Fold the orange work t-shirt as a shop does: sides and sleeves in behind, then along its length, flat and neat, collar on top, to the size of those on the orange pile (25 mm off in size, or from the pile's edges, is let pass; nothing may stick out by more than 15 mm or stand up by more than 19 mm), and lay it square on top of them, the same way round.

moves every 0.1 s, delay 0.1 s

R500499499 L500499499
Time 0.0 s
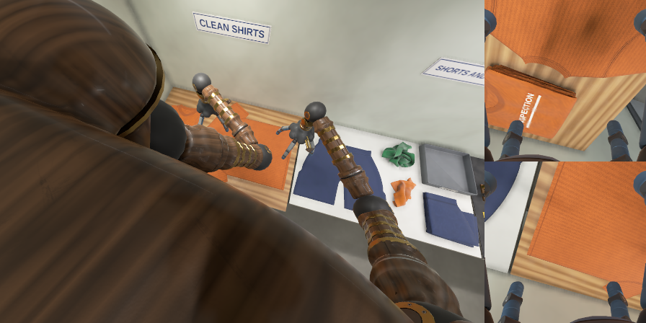C570 R573709353500600500421500561196t500390679i609500679m500609679r391500679e609645255 L454710393500600500579500438195t500610679i610500679m500390679r390500679e514653309 E538570

Li503500499r497500499
Li513500495r487500495
Li523500489r477500489
Li529500483r471500483
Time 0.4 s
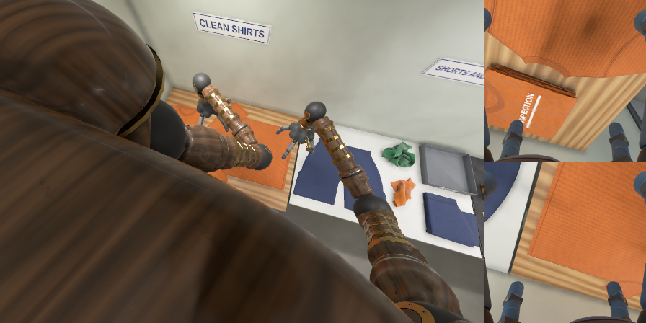C570 R573709353500600500421500561196t500390679i609500679m500609679r391500679e609645255 L454710393500600500579500438195t500610679i618500676m500390679r382500676e514653309 E538570

Li522500484r478500484
L500499498i511500491r489500491
Li505500496r495500496
hold
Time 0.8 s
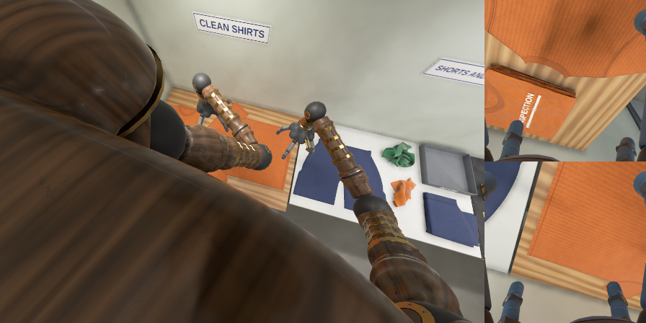C570 R573709353500600500421500561196t500390679i609500679m500609679r391500679e609645255 L454710393500600500579500438195t500610679i640500663m500390679r360500663e514653309 E538570

hold
Ri503500499r497500499 Li504500496r496500496
Ri513500494r487500494
Ri523500489r477500489 Li504500496r496500496
Ri530500482r470500482
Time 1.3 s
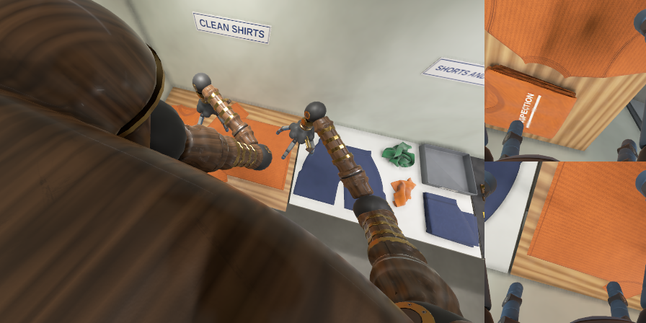C570 R573709353500600500421500561196t500390679i614500677m500609679r386500677e609645255 L454710393500600500579500438195t500610679i643500661m500390679r357500661e514653309 E538570

Ri521500487r479500487
Ri514500489r486500489
Ri506500495r494500495
hold
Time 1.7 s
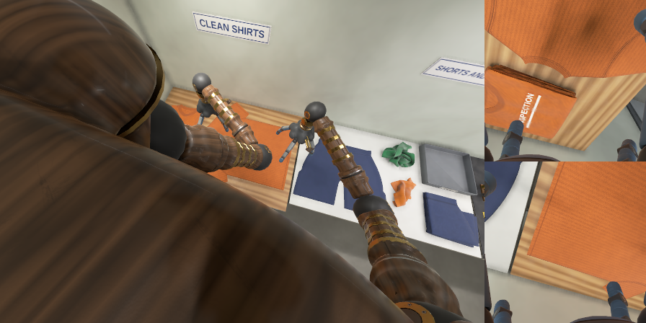C570 R573709353500600500421500561196t500390679i643500660m500609679r357500660e609645255 L454710393500600500579500438195t500610679i643500660m500390679r357500660e514653309 E538570

hold
Le494504497
Le484511492
Le478515489
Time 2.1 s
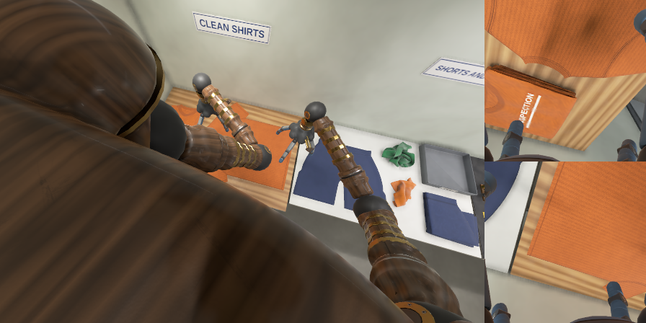C570 R573709353500600500421500561196t500390679i646500658m500609679r354500658e609645255 L454710393500600500579500439195t500610679i643500660m500390679r357500660e513654308 E538570

Le475516489
Le474515490
Le475513491
Le474512492
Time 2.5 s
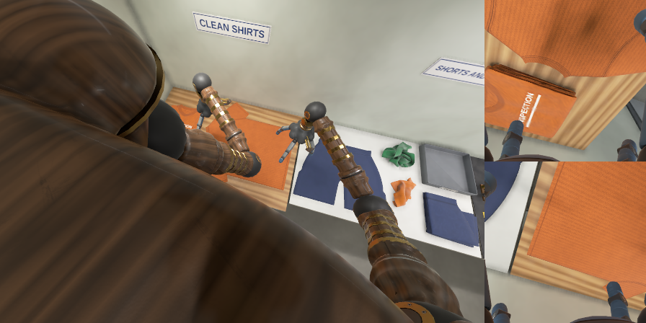C570 R573709353500600500421500561196t500390679i646500658m500609679r354500658e609645255 L454710393499600500579500439195t500610679i643500660m500390679r357500660e503660303 E538570

Le473511492
Le473510493
Le473510494
Le473509494
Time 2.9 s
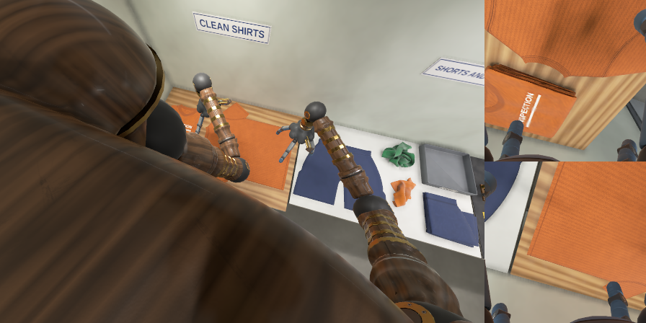C570 R573709353500600500421500561196t500390679i646500658m500609679r354500658e609645255 L454710393499600500579500439195t500610679i643500660m500390679r357500660e491666298 E538570

R500499498 Le473507495
Le473506496
Le473506496
Le473505497
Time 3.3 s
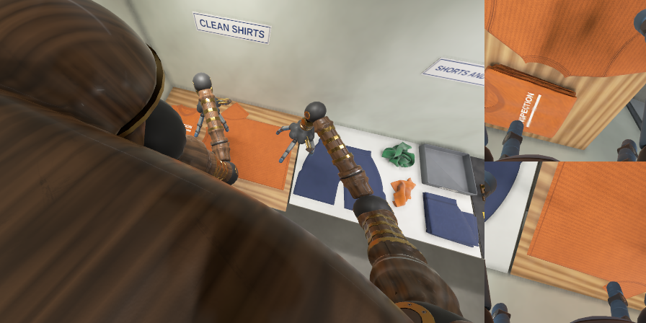C570 R573709353500600500421500561196t500390679i646500658m500609679r354500658e609645255 L454710393499600500579500439195t500610679i643500660m500390679r357500660e478669296 E538570

L499499498e474504498
Le476503498
Rt500502500m500499500 Lt500498500i503500497m500502500r497500497e478502498
R500500496t500508500m500493500 L499498496501500500500t500492500m500507500e468501496
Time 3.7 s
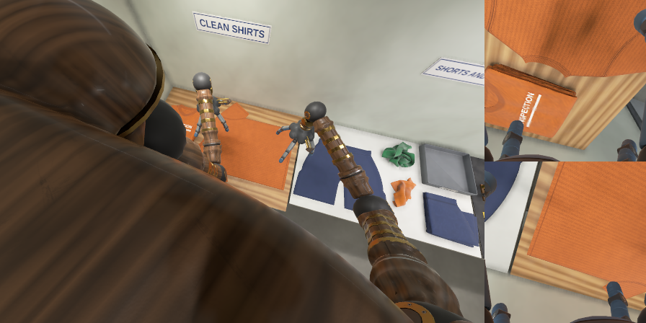C570 R573709353500600500421500561196t500390679i646500658m500609679r354500658e609645255 L454710393500600500579500439195t500610679i643500660m500390679r357500660e466671294 E538570

R499501493500499500500t500512500m500488500 L498500490t500488500m500512500e453501490
R498501490t500511500m500489500 L498502484500499499500t500489500m500511500e450499487
R498501489500499500500t500507500m500489500 L497502482t500492500m500511500e459497487
R498502489500499500500t500505500m500489500 L497502482500499499500t500495500m500511500
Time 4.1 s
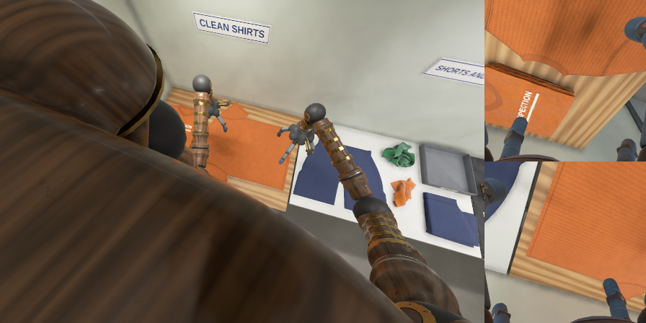C570 R572710351500600500421500561176t500403679i646500658m500598679r354500658e609646253 L454710390499600500579501439175t500597679i642500661m500402679r358500661e446671290 E538570

R499503488500498500500t500505500m500489500 L498502481500498499500t500495500m500511500
R499504487500498500500t500506500m500489500 L498502480500498499500t500494500m500511500
R498504486500498500500t500507500m500489500 L497503479500498499500t500493500m500511500
R497504485500498500500t500508500m500489500 L496504477500498499500t500492500m500511500
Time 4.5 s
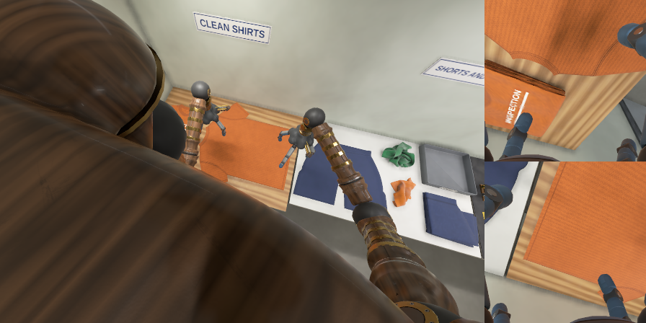C570 R572711346500600500419500559155t500410679i646500658m500584679r354500658e609648249 L453712382499600500581501441154t500590679i642500661m500416679r358500661e432669283 E538570

R497504485500498500500t500508500m500489500 L496504476500498499500t500492500m500512500
R497505484500498500500t500508500m500489500 L495504475t500492500m500512500
R497506484500498500500t500508500m500488500 L496505474500498500500t500492500m500512500e479491481
R497506484500498500500t500508500m500488500 L496506474500497500500t500492500m500512500e480491481
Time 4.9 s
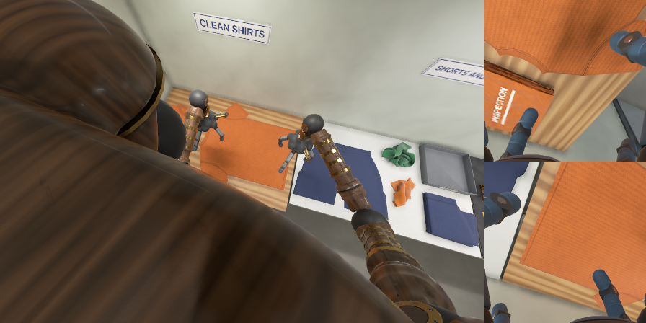C570 R570713340500600500417500556131t500420679i646500658m500571679r354500658e609651243 L451714372500600500583500444130t500579679i642500661m500430679r358500661e421666274 E538570

R497506483500498500500t500508500m500488500 L496506474t500492500m500512500e483491480
R497508482500497500500t500509500m500487500 L496507474499498499500t500491500m500512500e485490479
R497508483500497500500t500511500m500487500 L496508473499497499500t500489500m500513500
R497509483499497500500t500512500m500487500 L495508473500497500500t500488500m500513500
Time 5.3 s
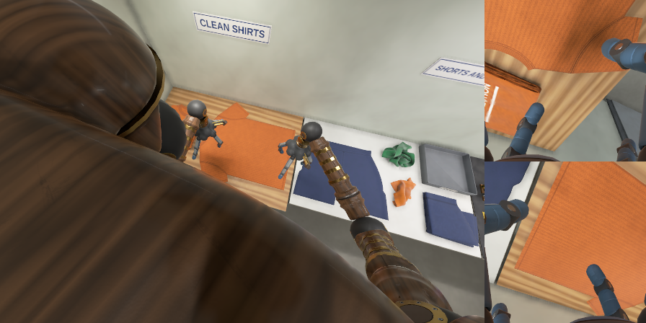C570 R569717334500600501415500553105t500431679i646500658m500556679r354500658e608654237 L449717361500600500585500447104t500569679i642500661m500445679r358500661e413661264 E538570

R497509483499497500500t500512500m500488500 L495508473500497500500t500488500m500512500
R497510483500497500500t500513499m500494499 L496509473500497500500t500487500m500506500
R497510483500497500500t500513499m500496499 L496510474500497499500t500487500m500504500
R497511484500497500500t500513500 L496511475499497499500t500487500e490488481
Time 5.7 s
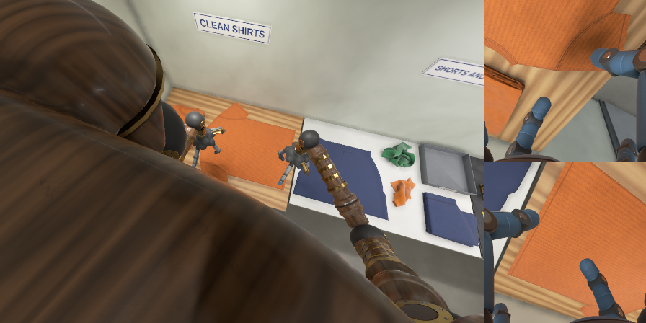C570 R567721327500600500413500549076t500447679i646500658m500542679r354500658e608655231 L447721350499600501587501451075t500553679i642500661m500458679r358500661e407655254 E538570

R497511484500497500500t500502499i499500501m500493498r501500501 L496511475499497500500t500496498i503500497m500508497r497500497
R497512484500497500500t500500501i500500499m500499500r500500499 L496511477500498500500t500498500i504500497m500501500r496500497
R498512485500497500500t500501500i500500499r500500499 L496512477500497500500t500498500i503500497m500499500r497500497
R498513486499497500500t500511497i497500502m500490496r503500502 L496513478500497500500i504500496r496500496e503492479
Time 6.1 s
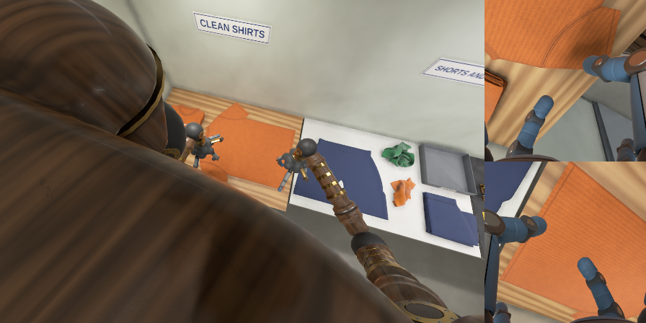C570 R566726321500600501411500545063t500455678i645500658m500537678r355500658e608656225 L445726340500600500589500455060t500543678i642500661m500463678r358500661e403650245 E538570

R498513487499497500500t500501500i501500499m500501501r499500499 L496513479500497500500i502500498r498500498e505493479
R498513487500497500500t500501500i501500500m500499500r499500500 L497513480500497500500t500499500
R498513488500498500500t500498501i502500499m500506502r498500499 L497513481500497500500
R497513489500498500500t500501501 L497513483500497499500
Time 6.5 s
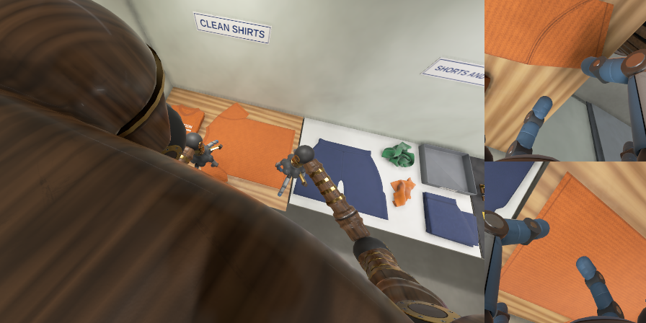C570 R565732315500600500409500540057t500460678i646500657m500536678r354500657e609656221 L444733331500600500591500459060t500540679i646500657m500461679r354500657e404646236 E538570

R497514489500497500500m500503501 L496513484
R498514490500497500500 L497513485500498500500
R498513490500497500500 L497513486500497500500
R498513491 L497513487500497500500
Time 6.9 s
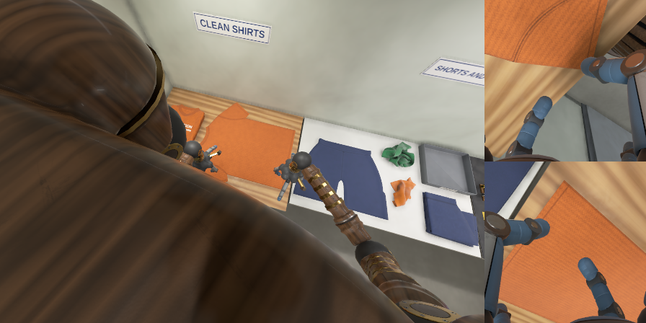C570 R564739311500600500407500537059t500460679i646500657m500539679r354500657e610656218 L443739325500600500593500462060t500540679i646500657m500461679r354500657e405643231 E538570

R499513492500498500500 L498513488500498500500
R499512493500498500500 L498512489500498500500
R499511493500498500500 L497512490500498500500e500497496
R499511494500498500500 L498511492500498500500e499497497
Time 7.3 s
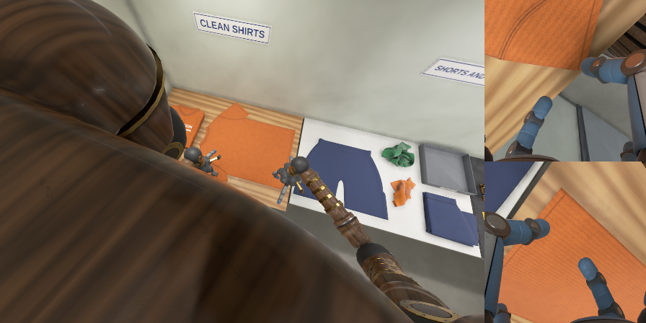C570 R563745308500600500406500534059t500461679i646500657m500539679r354500657e610656217 L442745320500600500594500466060t500540679i646500657m500461679r354500657e406642228 E538570

R499511494500498500500 L498511492500498500500e501498496
R499510495500498500500 L498510492500498500500e502499496
R499509496500498500500 L499509493
R499508496 L499509495500499500500
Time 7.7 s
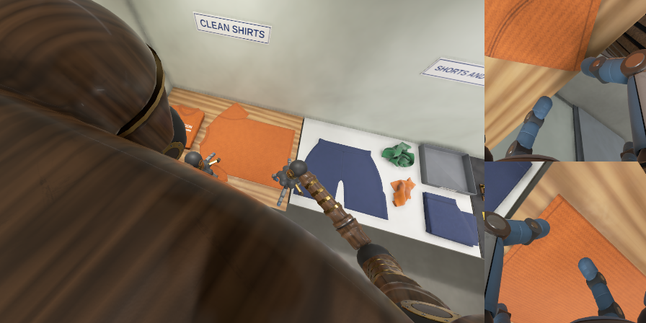C570 R563750306500600500405500531059t500461679i646500657m500539679r354500657e611656216 L441750317500600500595500469060t500540679i646500657m500461679r354500657e406641226 E538570

R499508497500499500500 L499508496501498500500
R499507497 L499506496
R499505497500499500500 L498506496500499500500
R499503498 L499504497
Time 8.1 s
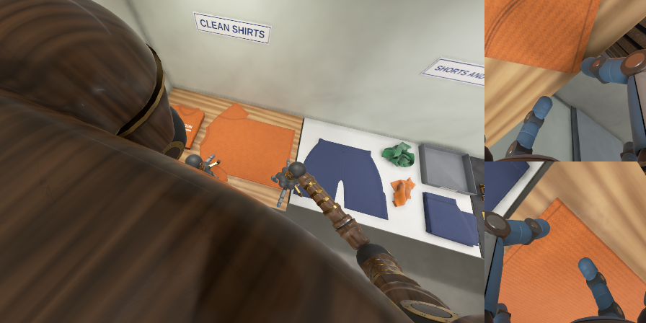C570 R563754305500600500404500529059t500461679i646500657m500539679r354500657e610656216 L440753315500600500596500471060t500540679i646500657m500461679r354500657e408641225 E538570

hold
hold
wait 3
R500499498 L499499498
hold
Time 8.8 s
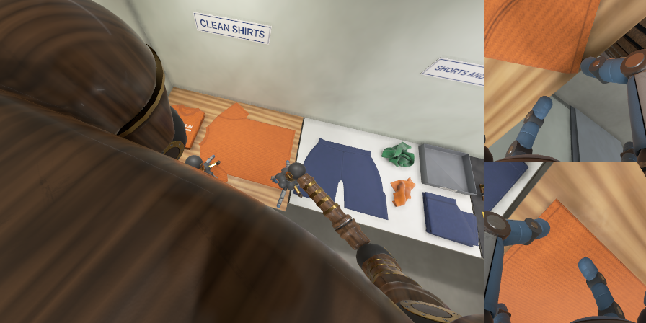C570 R563754304500600500404500529059t500461679i646500657m500539679r354500657e610656216 L440754314500600500596500472060t500540679i646500657m500461679r354500657e408641225 E538570

hold
hold
R499502500t500505500m500496500 L500502499t500496500m500504500
R499505500t500506500m500495500 L500505498t500495500
R499508499t500506500m500495500 L500508498t500495500m500505500
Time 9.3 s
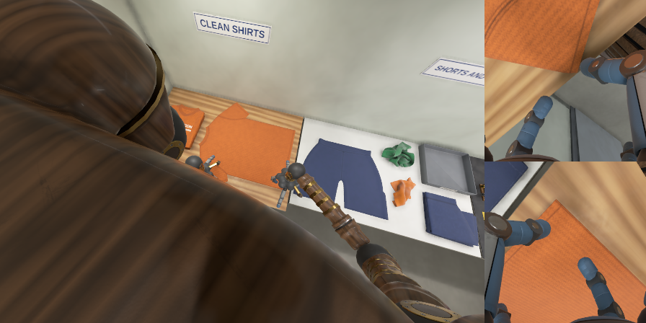C570 R563755304500600500404500529055t500463679i646500657m500538679r354500657e610656216 L440755314500600500596500472056t500537679i646500657m500462679r354500657e408641225 E538570

R500509499t500502499m500498499 L500510498t500496500m500505500
R500511499t500506498i498500502m500491497r502500502 L500511497t500494498i498500502m500508497r502500502
R499512499t500501500i499500500m500498500r501500500 L500512497t500499500i500500501m500501500r500500501
R499513500t500503499m500496499 L500514497t500495498i498500501m500507497r502500501e500503504
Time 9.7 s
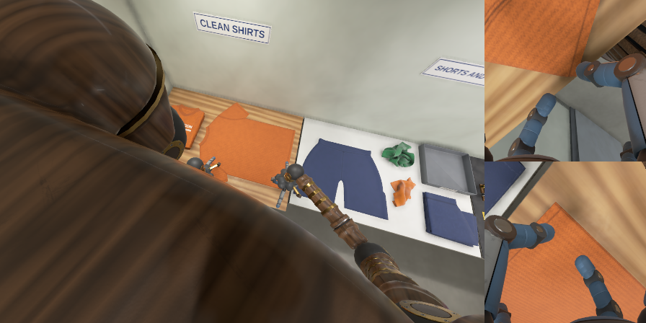C570 R563760304500600500404500529042t500470678i645500658m500531677r355500658e609657217 L440760313500600500596500472042t500531678i645500658m500470677r355500658e409642226 E538570

R499515500t500498501i502500498m500502502r498500498 L500515497t500490496i495500504m500514494r505500504
R499515500 L500515497t500499500i501500499m500501500r499500499
R499515500m500502501 L500515496t500506503m500493504
R500515500i505500496r495500496 L500515496i505500496r491500492
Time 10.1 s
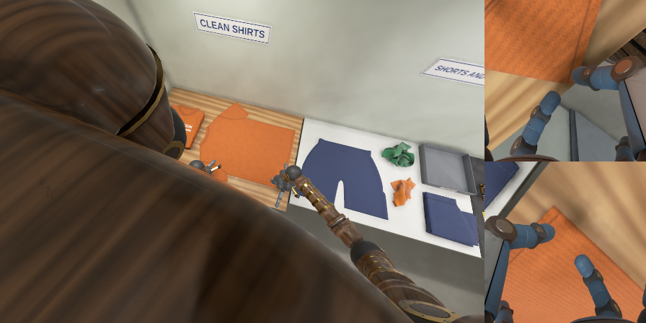C570 R562767304500600499404500529044t500468679i643500660m500532679r357500660e606658218 L441766312500600500596500472032t500527677i640500663m500475675r360500663e410644227 E538570

R499515499 L500515496i505500496r495500496
R499514499i502500498r498500498e492504499 L500514497t500501500r497500497
R499513499 L500513497m500499500r499500499
R500511499 L500511497
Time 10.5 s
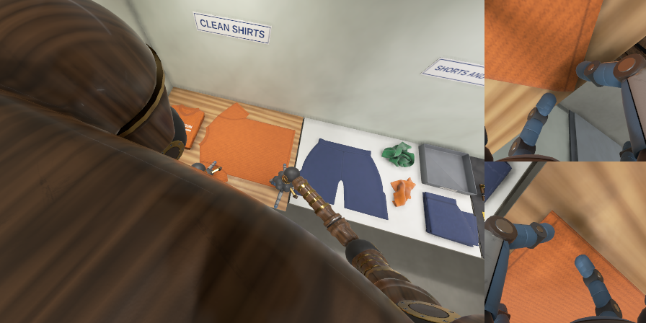C570 R562773305500600500404500529045t500468679i646500657m500532679r354500657e603660219 L441773311500600500596500472044t500532679i644500660m500468679r354500658e412646229 E538570

R500509500 L500510497
R499507500 L500508498
R499506499 L500506498e498501503
hold
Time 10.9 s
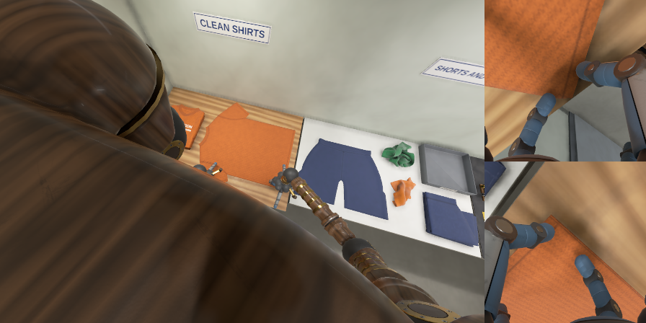C570 R562777305500600500404500528045t500468679i646500657m500532679r354500657e601661220 L441777310500600500596500472045t500532679i644500660m500468679r354500657e413647230 E538570

hold
R500500499
hold
hold
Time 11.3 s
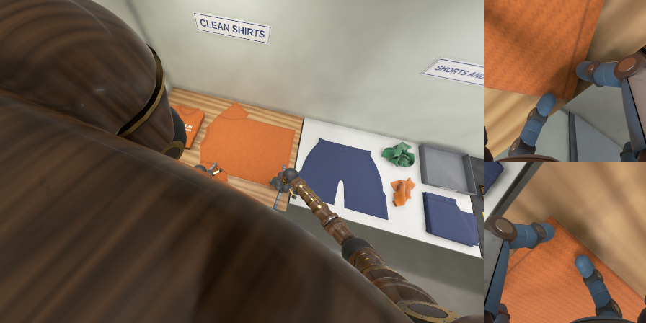C570 R562778305500600500404500529045t500468679i646500657m500532679r354500657e601661220 L441778310500600500596500472045t500532679i644500660m500468679r354500657e412647230 E538570

hold
R500500500 L500501499
R500501500 L500502499
R500502499 L499503499
R500502499 L499503499
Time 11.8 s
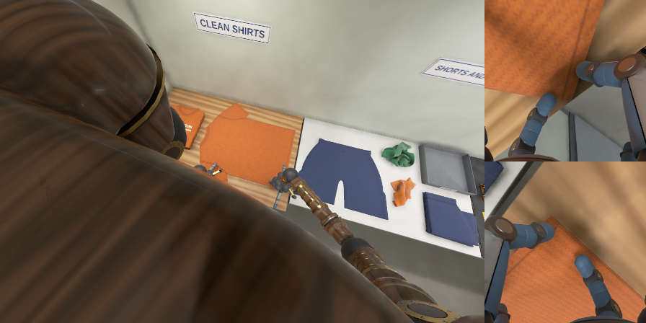C570 R562779305500600500404500529045t500468679i646500657m500532679r354500657e600661221 L441778310500600500596500472045t500532679i644500660m500468679r354500657e412647230 E538570

R499502499 L500502499
R499502499 L500502499
hold
hold
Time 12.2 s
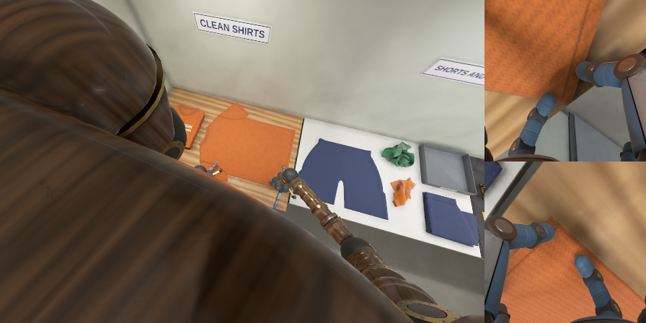C570 R562779305500600500404501529045t500468679i646500657m500532679r354500657e600661221 L441779310500600500596500472044t500532678i644500660m500468679r354500657e413648231 E538570

R499502499t500502500m500498500 Lt500498500m500503500
R498502500t500505500m500496500 Lt500496500m500505500
R497501500m500496500
R496501500t500504500m500496500 Lt500496501m500505500
Rt500504500m500496500 Lt500497501m500505500
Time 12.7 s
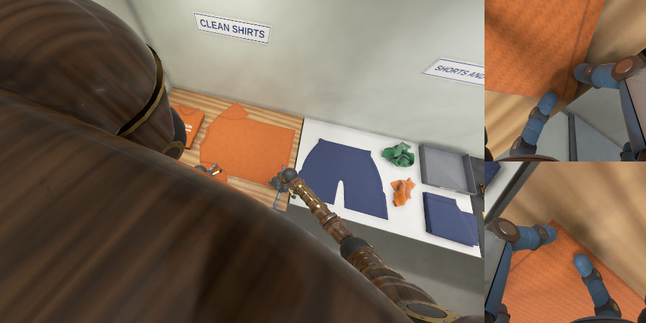C570 R562779305500600500404501529037t500473678i646500657m500529678r354500657e600661221 L441779310500600500596500472037t500528678i644500660m500472679r354500657e413648231 E538570

R497501500t500504501m500496501 Lt500496500m500505500
R496501500t500504501m500496501 Lt500495500m500505500
R496501499t500504500m500496500 Lm500505500
R496502499t500505500m500495500 Lt500496501m500505500
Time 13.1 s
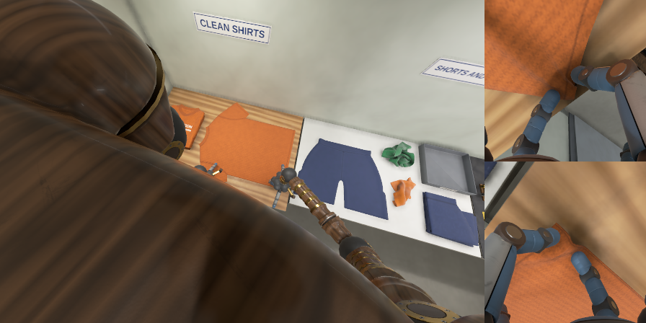C570 R560779306501600500404501529027t500478679i646500657m500524679r354500657e599662222 L441779310500600500596500472026t500523678i644500660m500477679r354500657e413648231 E538570

R497502500t500505500m500495500 Lt500496501m500505500
R497501500t500504500m500496500 Lt500496500m500505500
R497502500t500504500m500495500 Lt500495500m500506500
R497502500t500504500m500495500 Lt500495500m500506500
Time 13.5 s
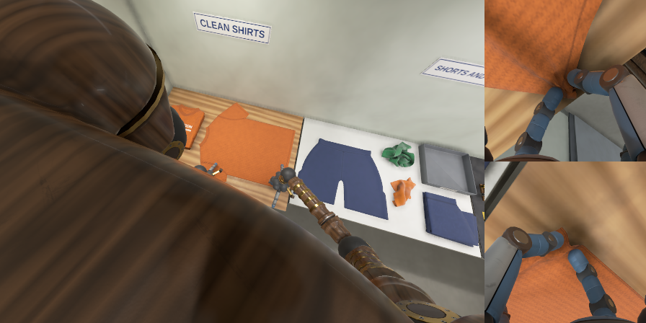C570 R559779306500600500404500529015t500484679i646500657m500518679r354500657e598662222 L441779310500600500596500472014t500517679i644500660m500483679r354500657e413648231 E538570

R497501499t500504500m500496500 Lt500496500m500506499
R497501499t500504500m500496500 Lt500495500m500506499
R497502500t500504500m500496500 Lt500496500m500506500
Rt500504500m500496500 Lt500501500m500506501
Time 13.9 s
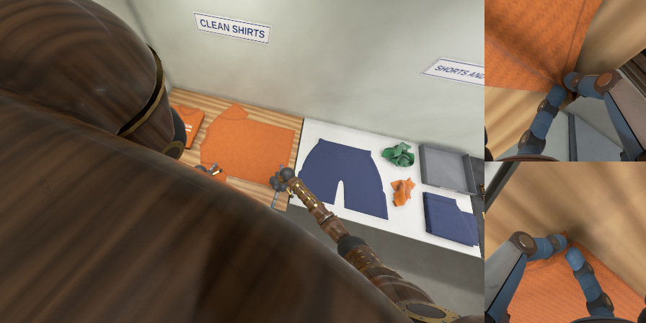C570 R558779306500600500404500529004t500490678i646500657m500513678r354500657e598662222 L441779310500600500596500472003t500511679i644500660m500489679r354500657e413648231 E538570

Rt500499500m500496500 Lt500494497i502500498m500509495r501500501
R499502499m500497500 Lt500483491i498500501m500523485r505500504
Rt500510495i497500503m500487492r503500503 Lt500474484i495500504m500533474r507500506
Rt500519489i493500506m500476483r507500506 Lt500474483i492500506m500537471r508500506
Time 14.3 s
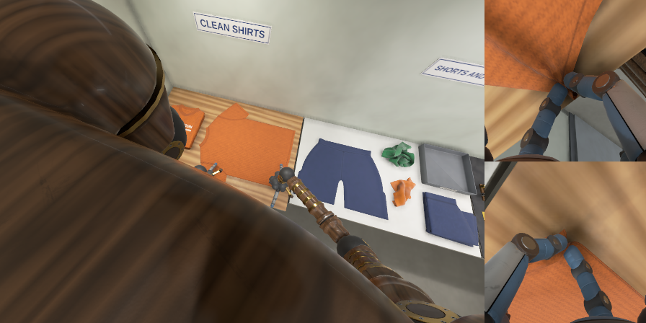C570 R558779306500600500404500529001t500489679i646500657m500510679r354500657e597662223 L441779310500600500596500472001t500510679i642500661m500490680r355500659e413648231 E538570

Rt500526483i493500506m500467474r507500506 Li494500504r508500506
Ri492500506r508500506 Li496500503r508500506
Ri492500506r508500506 Lr508500505
Ri492500506r508500506 Li501500499r508500505
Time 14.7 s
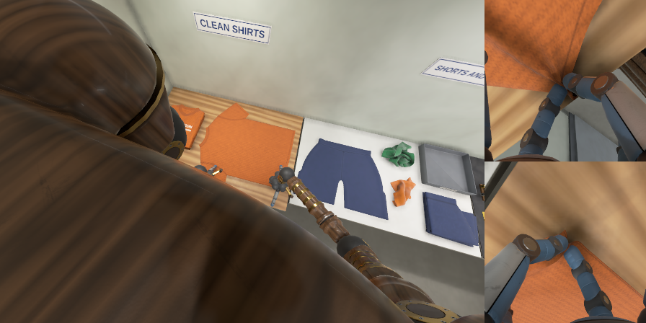C570 R558779306500600500404500529000t500491679i639500664m500511679r361500664e597662223 L441779310500600500596500472000t500510679i628500671m500490681r365500666e413648231 E538570

Ri492500505r508500505 Lr508500505
Ri492500505r508500505 L499501499r508500505
R500499499i492500505r508500505 L500497500r509500505
R500496500i492500505r508500505 L500493501
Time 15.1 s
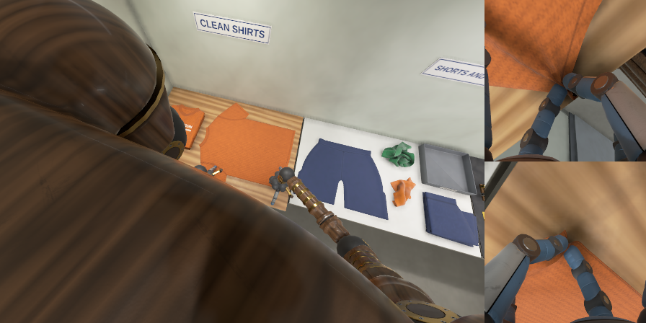C570 R558779306500600500404500529000t500491679i628500671m500511679r372500671e597662223 L441779310500600500596500472000t500510679i625500674m500490681r375500673e413648231 E538570

R500494501i494500503r506500503 L500490502r505500502
R500494501i497500501r503500501 L501488503r503500501
R500494501i498500501r502500501 L501487505r503500501
R500494502i497500501r503500501 L501487505
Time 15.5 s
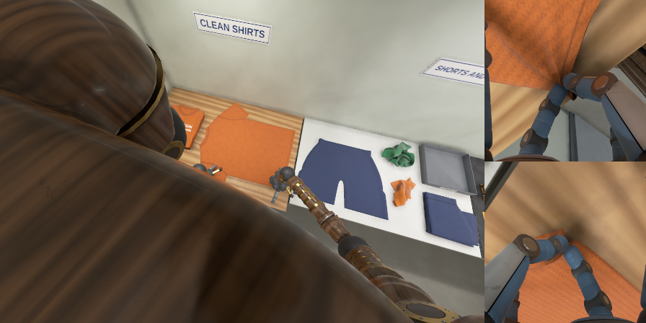C570 R558777307500600500404500529000t500491679i620500675m500510679r380500675e598662222 L441775311500600500596500472000t500510679i624500674m500490681r383500676e412647230 E538570

R501493502 L502485506
R501492503i497500501r503500501 L502484507e496498501
R501492503i498500501r502500501 L503484508
R501492503 L503483509
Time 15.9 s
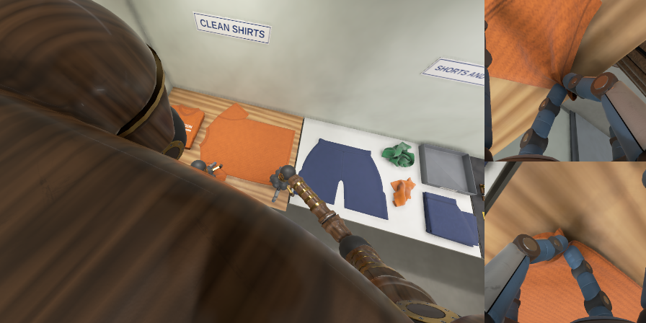C570 R558774308500600500404500529000t500491679i617500676m500510679r383500677e599661223 L442768314500600500596500472000t500510679i624500674m500490681r384500677e411646229 E538570

R501492504 L503482511
R501492505 L503482512
R502492505 L504483512
R502492505 L504484512
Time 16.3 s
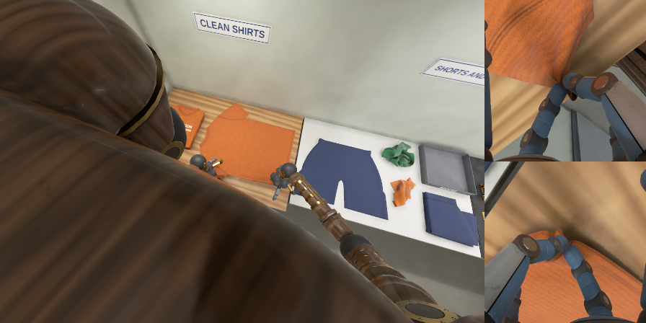C570 R559771310500600500404500529000t500491679i616500677m500511679r384500677e600661224 L443761319500600500596500472000t500510679i624500674m500490681r384500677e411647230 E538570

R502492505 L504484513e499504508
R502493506 L504485514e499505509
R502494506 L504486514e501506509
R501494505 L504487513
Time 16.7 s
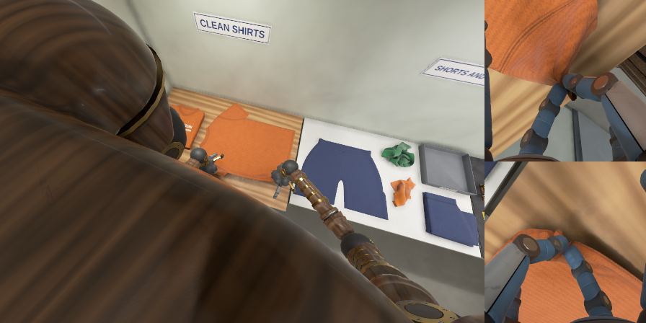C570 R560768313500600500404500529000t500491679i616500677m500511679r384500677e600660225 L445754325500600500596500472000t500510679i624500674m500490681r384500677e411649233 E538570

R501494505 L503488512
R501495504 L503490511
R501496503 L503492510
R501497503 L503493509
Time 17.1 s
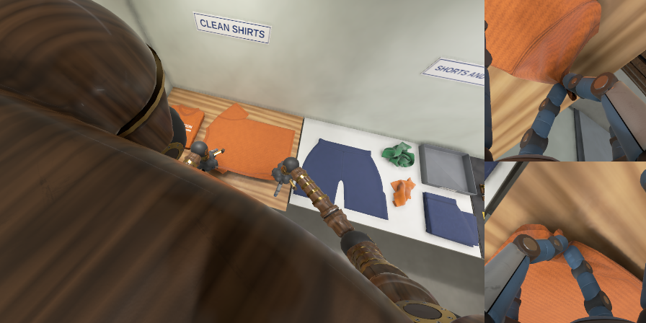C570 R560765315500600500404500529000t500491679i616500677m500511679r384500677e601660226 L447749331500600500596500472000t500510679i624500674m500490681r384500677e413651237 E538570

R501497503 L502494507
R501498502 L501495505
L501497503
R500499499
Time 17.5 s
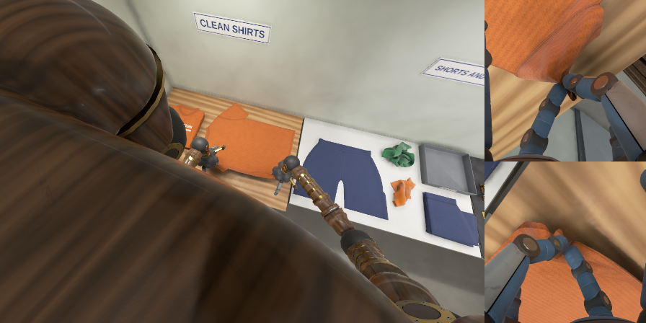C570 R561764317500600500404500529000t500491679i616500677m500511679r384500677e601660227 L448746335500600500596500472000t500510679i624500674m500490681r384500677e414653239 E538570

R500499499
hold
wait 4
R500499500 L501497502
R501497502 L502495505
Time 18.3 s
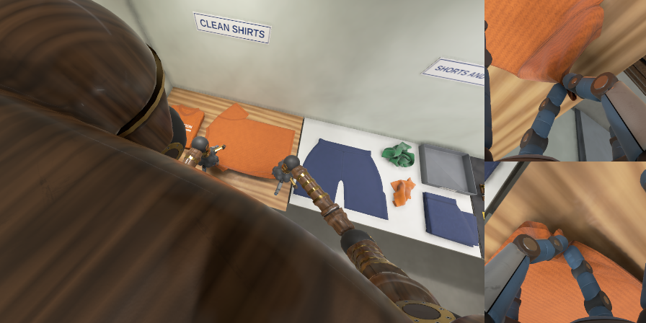C570 R561764317500600500404500529000t500491679i616500677m500511679r384500677e601660227 L448746335500600500596500472000t500510679i624500674m500490681r384500677e414653239 E538570

R502496503 L503493508i505500497
R502496504 L503492509
R502496504 L503491511
R502496504 L503490512e503506512
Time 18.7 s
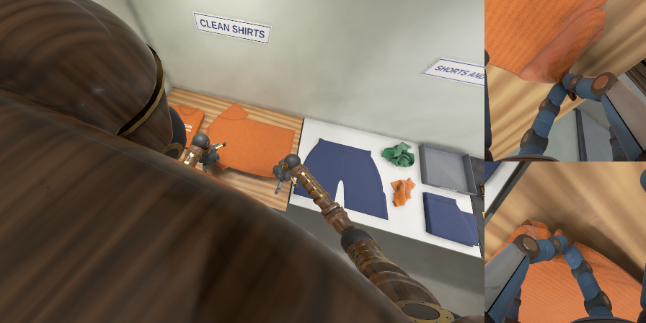C570 R562763319500600500404500529000t500491679i616500677m500511679r384500677e601659229 L449743339500600500596500472000t500510679i627500672m500490681r384500677e416655242 E538570

R503495506e498500502 L504490514e503507514
R503495507 L505490515
R502495507 L505490518
R503495507 L505490519
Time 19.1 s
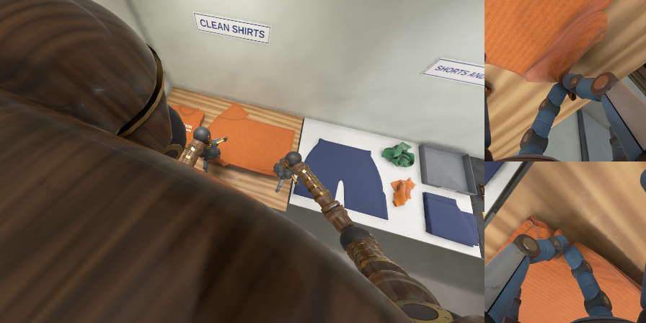C570 R563761322500600500404500529000t500491679i616500677m500511679r384500677e600659230 L451739345500600500596500472000t500510679i629500671m500490681r384500677e418658247 E538570

R504495508 L507490520
R504495509501500500500 L507491521
R504496508 L506492521
R504497508 L506493521
